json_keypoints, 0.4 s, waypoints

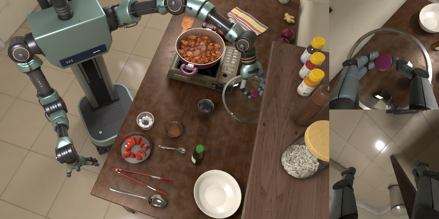R 526 -237 664, 0 0 -100, 0 100 0, 126, tips 0 -75 146, 12 74 147, -12 74 147. L 693 595 1013, 57 4 -82, -10 -99 -12, 28, tips 0 24 144, 12 -20 146, -12 -23 145. Camera 1066 5 1938, -45 20 -87, 44 90 -3
{"right": {"points": [526.7, -236.8, 783.7, 526.4, -310.1, 663.8, 526.5, -164.0, 663.5], "thumb": [0.0, -74.9, 145.6], "index": [11.5, 73.6, 146.7], "middle": [-11.5, 73.6, 146.7]}, "left": {"points": [624.2, 590.4, 1111.8, 690.4, 571.2, 1010.6, 695.3, 618.9, 1016.3], "thumb": [0.0, 24.0, 144.3], "index": [11.5, -19.7, 146.4], "middle": [-11.5, -23.0, 145.4]}}

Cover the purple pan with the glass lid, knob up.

{"right": {"points": [526.4, -237.1, 783.8, 526.2, -310.3, 663.8, 526.3, -164.2, 663.7]}, "left": {"points": [613.7, 586.4, 1115.7, 683.1, 580.2, 1016.6, 684.0, 613.7, 1020.9], "thumb": [0.0, -7.3, 129.4], "index": [11.5, 6.3, 136.0], "middle": [-11.5, 1.0, 135.4]}}
